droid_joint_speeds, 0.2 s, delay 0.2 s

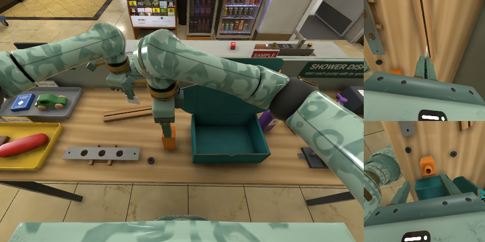R joints 78 4 -73 99 126 -138 -129, 397 41 983, 0 0 -100, 100 2 0, 76. L joints 87 34 -85 82 115 -106 -21, 554 195 933, 1 0 -100, 98 -21 1, 3. Torso joints 326. Base. Head 0 55. Camera 143 0 1351, 57 0 -82, 0 -100 0

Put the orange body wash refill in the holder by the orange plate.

[-0.01, -0.03, 0.01, -0.06, -0.04, 0.00, -0.05, 0.31, 0.25, 0.38, 0.22, 0.48, 0.60, -0.63, -1.24, 1.00, 0.001, 0.000, 0.000, 0.00, 0.00, 0.00]
